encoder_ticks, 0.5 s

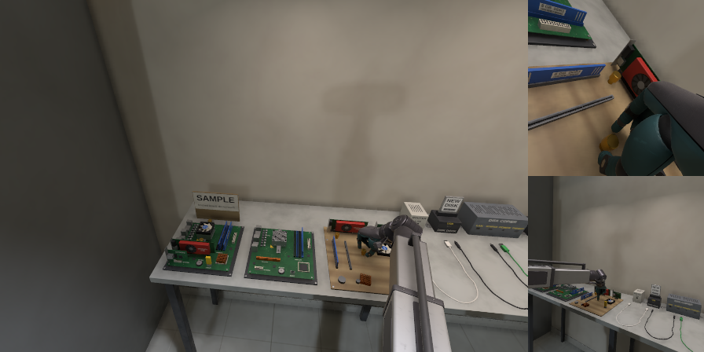R joints 24 85 179 31 -63 -57, 745 -204 25, 0 1 -100, 91 42 1, 12, tips 15 26 121, 15 69 123, 6 37 87, -8 31 78, -18 32 70. Torso joints 635. Base. Camera 44 172 782, 85 1 -52, 2 -100 0
2320,3017,179,2404,1335,1396,12,15,26,121,15,69,123,6,37,87,-8,31,78,-18,32,70,635,0,0,2048

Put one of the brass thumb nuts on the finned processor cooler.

2321,3018,178,2399,1337,1396,8,15,30,121,15,67,123,6,37,87,-8,32,77,-17,32,70,635,0,0,2048
